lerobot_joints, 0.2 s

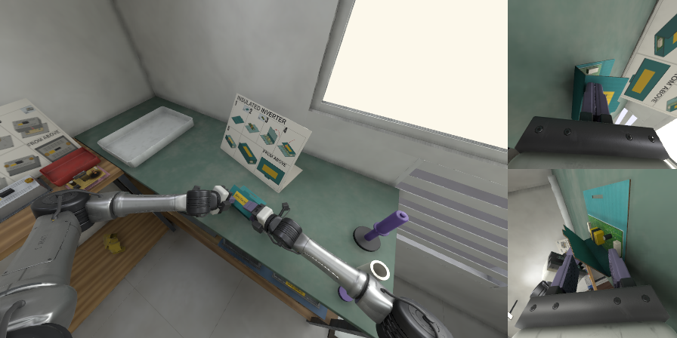R joints 55 12 -87 88 -129 16 96, 490 182 47, 24 90 -36, -10 -34 -93, 50. L joints 46 64 -71 121 -151 51 144, 499 282 47, 65 -18 -74, 72 -20 67, 0. Torso joints 330. Base. Head 27 50. Camera 229 35 655, 57 29 -77, 45 -89 0
{"right_j1.pos": 54.9, "right_j2.pos": 11.9, "right_j3.pos": -86.6, "right_j4.pos": 87.9, "right_j5.pos": -129.4, "right_j6.pos": 15.8, "right_j7.pos": 96.0, "right_grip.pos": 53, "left_j1.pos": 45.5, "left_j2.pos": 64.3, "left_j3.pos": -71.4, "left_j4.pos": 120.5, "left_j5.pos": -150.6, "left_j6.pos": 51.1, "left_j7.pos": 144.4, "left_grip.pos": 0, "t1.pos": 329.8, "forward.pos": 0.0, "left.pos": 0.0, "turn_left.pos": 0.0, "pan.pos": 27.0, "tilt.pos": 50.0}

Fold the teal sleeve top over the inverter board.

{"right_j1.pos": 54.5, "right_j2.pos": 12.0, "right_j3.pos": -88.0, "right_j4.pos": 86.7, "right_j5.pos": -128.2, "right_j6.pos": 14.7, "right_j7.pos": 95.3, "right_grip.pos": 43, "left_j1.pos": 46.6, "left_j2.pos": 63.9, "left_j3.pos": -71.8, "left_j4.pos": 120.1, "left_j5.pos": -147.6, "left_j6.pos": 52.6, "left_j7.pos": 142.7, "left_grip.pos": 5, "t1.pos": 329.1, "forward.pos": 0.0, "left.pos": 0.0, "turn_left.pos": 0.0, "pan.pos": 27.0, "tilt.pos": 50.0}
